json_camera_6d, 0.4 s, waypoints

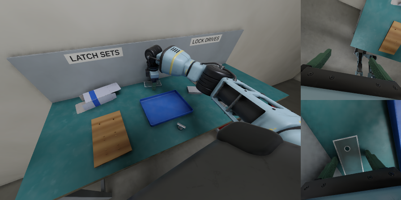R 15 -109 679, -1 62 78, 16 77 -61, 80. L -424 107 110, 0 70 72, 89 -33 32, 110. Base. Head -28 46. Camera 427, 0 -70 -72
{"right": {"position": [0.015, -0.109, 0.679], "rotation": [0.987, -0.121, 0.106, 0.161, 0.773, -0.614], "gripper": 0.080}, "left": {"position": [-0.424, 0.107, 0.110], "rotation": [-0.464, -0.634, 0.618, 0.886, -0.332, 0.324], "gripper": 0.110}, "base": [0.000, 0.000, 0.000], "head": [-0.482, 0.798]}

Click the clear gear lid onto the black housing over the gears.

{"right": {"position": [0.015, -0.109, 0.679], "rotation": [0.987, -0.121, 0.106, 0.161, 0.773, -0.613], "gripper": 0.049}, "left": {"position": [-0.424, 0.107, 0.110], "rotation": [-0.464, -0.634, 0.619, 0.886, -0.332, 0.324], "gripper": 0.110}, "base": [0.000, 0.000, 0.000], "head": [-0.482, 0.798]}
